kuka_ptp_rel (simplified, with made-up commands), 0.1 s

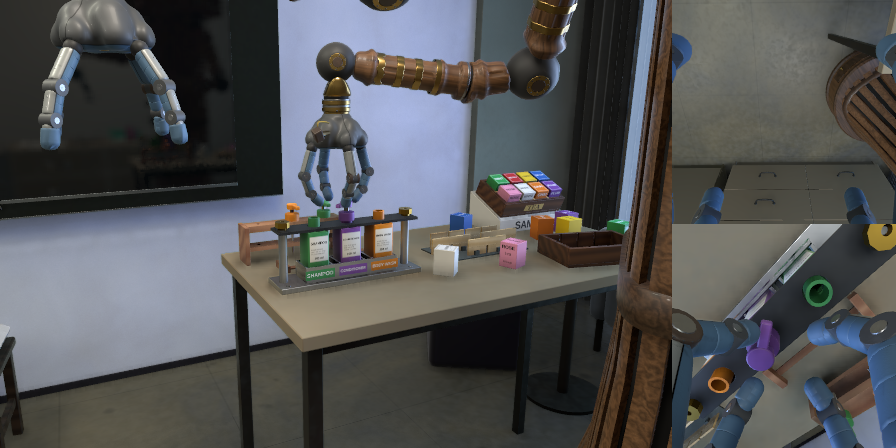R joints 71 32 -98 104 31 -98 70, 556 -242 184, 0 0 -100, 80 -61 0, 65, tips 0 -42 178, 42 0 179, 1 42 179, -42 0 179. L joints -50 57 86 104 -58 -101 48, 651 265 360, 0 0 -100, 13 -99 0, 195, tips 0 110 179, 110 0 179, 0 -110 179, -110 0 179. Torso joints 652. Base. Camera -4 834 418, 45 -86 -24, -89 -46 0

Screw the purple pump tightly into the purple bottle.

R: PTP_REL {A1 -0.52, A2 0.05, A3 0.47, A4 -0.33, A5 0.09, A6 0.05, A7 -0.04}
R: GRIP(64.3)
